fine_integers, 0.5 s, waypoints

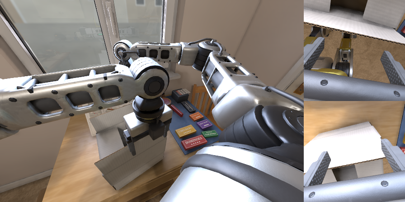R 463 -247 314, 0 0 -100, -18 -98 0, 90. L 235 -166 314, 0 0 -100, -18 -98 0, 100. Base. Head -42 38. Camera 104 -58 602, 59 -53 -62, -67 -74 0
46290,-24744,31405,31258,-2891,-37,9000,23486,-16554,31354,-31273,2783,58,10013,0,0,0,-7306,6635

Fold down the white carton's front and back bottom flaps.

41103,-23338,29595,31281,-3521,-2396,9000,28452,-16372,29563,-31358,3430,-2421,10013,-1,1,-2,-7275,6635
